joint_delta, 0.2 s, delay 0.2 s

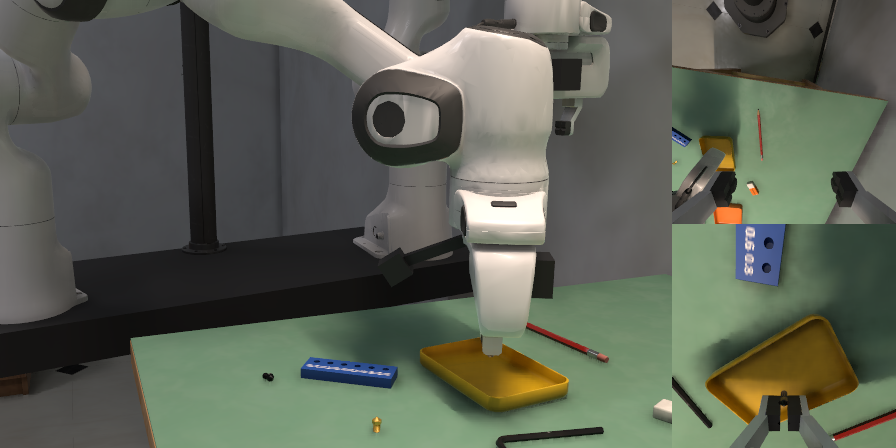R joints 18 51 15 77 -14 55 -18, 706 -2 44, -1 0 -100, -81 59 1, 6. L joints 16 -3 2 130 0 54 18, 543 197 225, 0 0 -100, 0 100 0, 80. Camera 1220 -450 294, -86 47 -21, 48 88 0

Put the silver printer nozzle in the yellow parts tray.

R502519497497493481494494 L500501500499500500500500
